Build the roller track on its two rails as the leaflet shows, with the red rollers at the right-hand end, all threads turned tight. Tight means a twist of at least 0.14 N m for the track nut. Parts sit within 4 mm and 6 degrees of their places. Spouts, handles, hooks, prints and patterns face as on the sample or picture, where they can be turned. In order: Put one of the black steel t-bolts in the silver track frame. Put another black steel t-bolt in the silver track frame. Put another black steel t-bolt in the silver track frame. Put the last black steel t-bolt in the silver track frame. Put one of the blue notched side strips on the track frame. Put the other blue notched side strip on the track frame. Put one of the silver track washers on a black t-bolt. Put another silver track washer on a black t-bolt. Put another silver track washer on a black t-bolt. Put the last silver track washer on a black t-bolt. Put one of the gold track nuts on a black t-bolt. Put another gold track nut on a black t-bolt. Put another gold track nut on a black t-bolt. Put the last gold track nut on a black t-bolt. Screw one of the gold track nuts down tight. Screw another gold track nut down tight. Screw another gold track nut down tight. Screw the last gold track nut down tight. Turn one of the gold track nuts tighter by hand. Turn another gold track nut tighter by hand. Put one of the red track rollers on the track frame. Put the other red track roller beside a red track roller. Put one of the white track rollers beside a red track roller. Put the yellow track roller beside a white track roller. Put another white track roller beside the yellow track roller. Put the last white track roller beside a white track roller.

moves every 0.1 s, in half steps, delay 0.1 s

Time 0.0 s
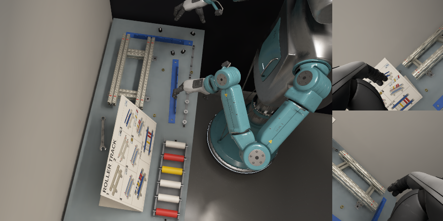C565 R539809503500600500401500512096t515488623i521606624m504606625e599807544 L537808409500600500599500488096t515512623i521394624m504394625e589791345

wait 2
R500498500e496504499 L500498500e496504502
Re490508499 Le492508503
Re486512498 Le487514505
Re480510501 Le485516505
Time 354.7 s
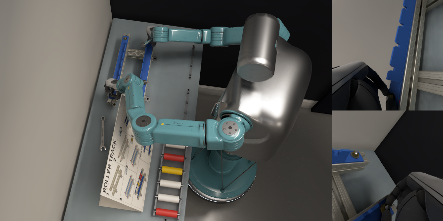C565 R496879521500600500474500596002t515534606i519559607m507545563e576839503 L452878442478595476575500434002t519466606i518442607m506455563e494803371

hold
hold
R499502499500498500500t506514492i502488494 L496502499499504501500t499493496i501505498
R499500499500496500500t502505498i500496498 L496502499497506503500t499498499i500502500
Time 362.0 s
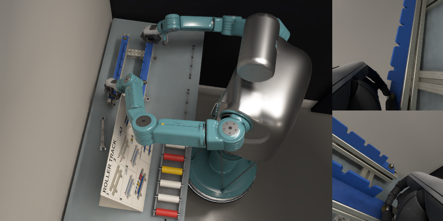C565 R495879521499600500410499543002t515534606i520558608m507545563e591837518 L451877442478595476575500433002t519466606i519443607m507455563e494803371

R501510501499526499500
R503510503499526499500
R503510503501528499500
R503510503501528499500
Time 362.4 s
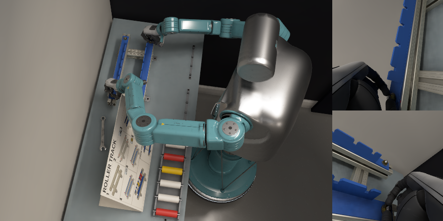C565 R495879521499600500419500558002t514534606i520558608m507545563e589838516 L451877442478595476575500433002t519466606i519443607m507455563e494803371

R503510503500528497500
R503510503500526497500t508517490e487502491
R503510503499518499500
hold
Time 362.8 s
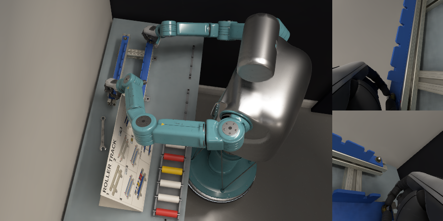C565 R495879521499600500430500571002t514534606i520559608m507545563e586839513 L451877442478595476575500433002t519466606i519443607m507455563e494803371

hold
hold
hold
hold
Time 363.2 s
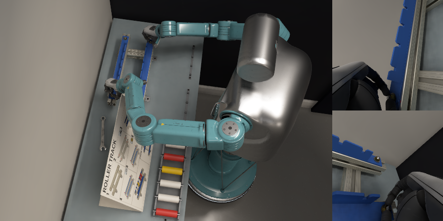C565 R496879521499600500431500572002t515534606i520558608m507545563e585839513 L451877442478595476575500433002t519466606i519443607m507455563e494803371

R501504501501498499500t504509495i500492496 L499504499499504501500t500496498i500503499
R501500501501496499500t499500500i500499500 L499504499497506503500t501500500i500501500
R501498501500496497500t499499500i500501500 L499502499500500500500t500501500i500499500
R503500503499496499500t500498500i501502499 L499502499505486494500t500502500i500498500
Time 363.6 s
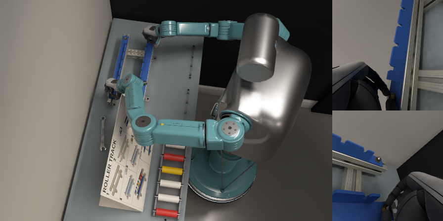C565 R496878521500600500429500571003t515534606i519559608m507545563e586839513 L451877442477594476573500431002t519467606i519443607m507455563e494803371

R501500501500490500500t500497501i500502500 L499504499522456485500t500503501i500497500
R500500500500486500500t500497500i500503500 L499502499536426479500t500504501i500497500e506518505
R500500500500490500500t501498500i500503500m500499502 L500502497539410482500t500503500i500497500
R500500500t502499500i499502500m500499506 L501500499534404490500t500501499i500497500m500501502
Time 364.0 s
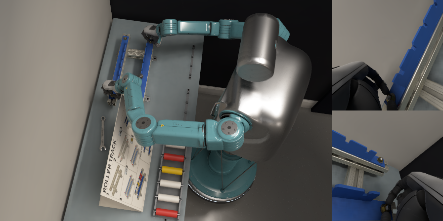C565 R496878521500600500424500565007t515531606i519562608m507545563e587839514 L452878442495599488593501464008t519470607i519439607m507455563e495806371

Rm500498507 L503502497520402496500t499499499i499498500m500501506e517520552
Rt502500500i499501500m500499507 L501500499507406501500
Rm500500506 L503500503501440501500t499499500m500500506
L504500501500478500500m500500506
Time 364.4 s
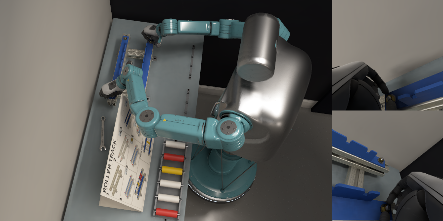C565 R496878521500600500424500565008t517530607i518563608m507543571e587838514 L452878442500600500595500530008t518470606i518437607m507456568e498810381

hold
hold
Lm500500502
hold
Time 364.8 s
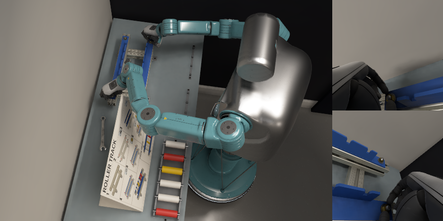C565 R496878521500600500424500565008t517530606i518564608m507543574e587838514 L453878442500600500594500534008t518470606i518437607m507456573e499810383

R500490500 L499502501500494500500t500495500i501504501
R500470500 L499502501499486501500
R499456501 L500500500499486501500i500505500
R500454500 L500500500500498500500t500500499i500501499
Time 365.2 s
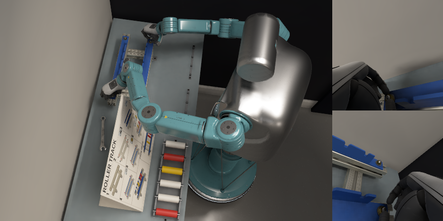C565 R496874521500600500424500565008t517530606i518564608m507543574e587838515 L453878442500600499592500540003t518466607i519440608m507456574e500811385

R500466500 L497500500500530500500t501495496i501505496m500500498
R500482500 L497500500500570500500t501489493i502510493m500500497e473486432
L497500500492596500500t501486493i502512493m500500497
L497498500480604501500i502511494m500500497
